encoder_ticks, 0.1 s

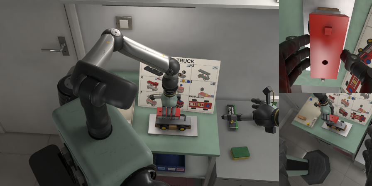R joints 90 49 -68 93 -74 40 159, 549 -108 511, -9 78 -61, 97 -8 -24, 126, tips 0 -75 145, 23 74 147, 0 74 147, -23 74 147. L joints 82 43 -108 93 -66 -7 11, 519 259 129, 0 -1 -100, 62 78 0, 47, tips 0 33 145, 23 -31 146, 0 -31 146, -23 -31 147. Torso joints 907. Base. Camera -109 -486 1443, 34 54 -77, 83 -56 -3
3070,2611,1274,3106,1212,2500,3858,126,0,-75,145,23,74,147,0,74,147,-23,74,147,2984,2539,815,3108,1295,1970,2174,47,0,33,145,23,-31,146,0,-31,146,-23,-31,147,907,0,0,2048

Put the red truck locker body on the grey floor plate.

3070,2611,1274,3106,1212,2500,3858,126,0,-75,145,23,74,147,0,74,147,-23,74,147,2974,2535,813,3097,1306,1967,2167,32,0,14,140,23,-21,144,0,-21,144,-23,-19,144,907,0,0,2048
